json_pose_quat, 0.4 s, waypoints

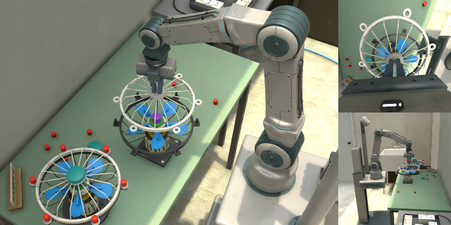R 458 -48 256, 1 0 -100, -99 -16 0, 9. Base. Camera 97 746 1199, 24 -59 -77, -93 -37 0
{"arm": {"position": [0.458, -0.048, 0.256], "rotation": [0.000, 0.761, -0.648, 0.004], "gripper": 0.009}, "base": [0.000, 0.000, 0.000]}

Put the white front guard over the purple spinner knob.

{"arm": {"position": [0.444, -0.004, 0.236], "rotation": [-0.002, 0.775, -0.632, 0.000], "gripper": 0.000}, "base": [0.000, 0.000, -0.001]}
